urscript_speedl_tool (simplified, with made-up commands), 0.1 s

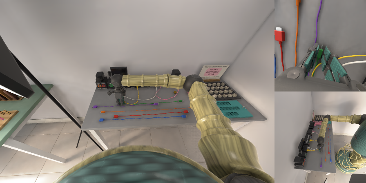R -141 622 497, -3 100 0, 5 0 100, 20. Base. Camera 647, 0 71 71, 100 0 0

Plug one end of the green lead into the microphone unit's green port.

speedl(in_tool([-0.048, -0.003, -0.001, 0.00, 0.00, 0.00]), a=5)
rq_move(209)
set_base([0.000, 0.000, 0.00])
